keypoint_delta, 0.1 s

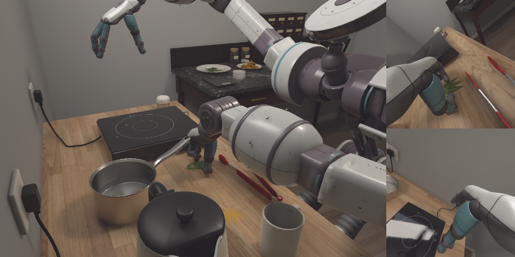R -242 167 968, 0 100 0, -90 0 -43, 119, tips 21 -14 152, 30 130 154, 6 130 155. L 15 490 756, -10 99 -3, 41 2 -91, 22, tips 24 -29 133, 25 -88 135, 9 -55 83. Camera 489, 0 43 90, 100 1 0

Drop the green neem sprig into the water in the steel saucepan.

R500500500 L500499500499500504503500495t500498500i500502500m500500500
